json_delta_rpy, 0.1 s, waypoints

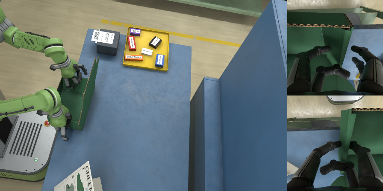R 398 -132 867, 17 1 -99, 1 100 1, 3, tips 19 10 138, 18 29 150, -18 -22 97, -18 -57 147. L 402 106 875, 37 -2 -93, 4 100 0, 51, tips 19 48 143, 18 -19 138, -18 21 97, -18 57 146. Base. Camera 642 -627 2064, 6 52 -85, 99 11 13

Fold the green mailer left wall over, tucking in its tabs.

{"right": {"position": {"x": -2.0, "y": 1.2, "z": -10.4}, "rotation": {"roll": -1.7, "pitch": 1.0, "yaw": -0.1}, "grip": 0.00, "thumb": {"thumb_x": -0.5, "thumb_y": 14.9, "thumb_z": -13.5}, "index": {"index_x": 0.0, "index_y": -29.3, "index_z": -8.3}, "middle": {"middle_x": 0.0, "middle_y": 6.5, "middle_z": 9.7}, "ring": {"ring_x": 0.0, "ring_y": -0.6, "ring_z": -0.9}}, "left": {"position": {"x": 2.0, "y": 8.1, "z": -1.0}, "rotation": {"roll": 0.2, "pitch": -0.3, "yaw": 0.0}, "grip": 0.30, "thumb": {"thumb_x": 0.0, "thumb_y": -0.8, "thumb_z": 0.0}, "index": {"index_x": 0.0, "index_y": 2.7, "index_z": -0.6}, "middle": {"middle_x": 0.0, "middle_y": 0.1, "middle_z": -0.2}, "ring": {"ring_x": 0.0, "ring_y": 0.3, "ring_z": 0.0}}, "base": {"forward": 0.0, "left": 0.1, "turn_left": 0.0}}
